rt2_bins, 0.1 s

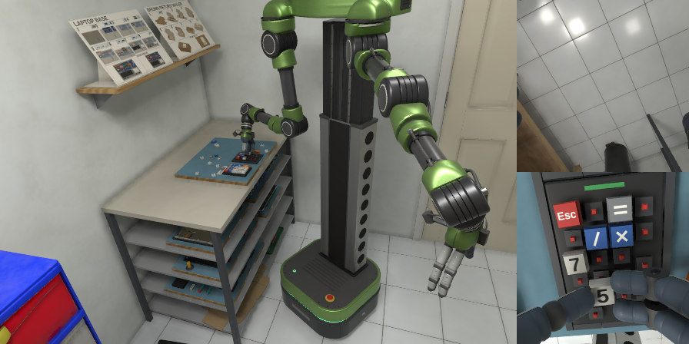R 146 -459 56, 0 0 -100, -87 -50 0, 11, tips 0 -14 129, 12 14 131, -12 14 130. L 468 761 294, 0 -1 -100, -100 0 0, 126, tips 0 75 145, 12 -74 147, -12 -74 147. Base. Camera 1117 954 906, -51 -70 -49, -77 63 -10

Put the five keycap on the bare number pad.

0 128 128 125 128 128 124 255 128 128 128 128 128 128 128 128 128 128 128 128 128 128 128 0 128 128 128 128 128 128 128 128 128 128 128 128
